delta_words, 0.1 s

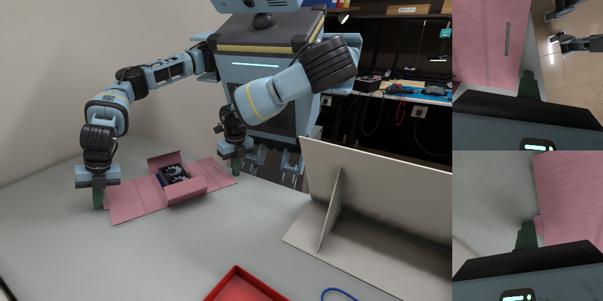R -390 483 587, -22 97 -11, 85 25 46, 0. L 16 485 740, 0 100 0, 89 0 45, 0. Base. Camera 497, -2 48 88, 100 4 0

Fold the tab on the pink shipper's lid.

R right 10 down 1 away 4 tipaway 0 L left 9 down 1 near 4 tipaway 0 open 1 B500500500
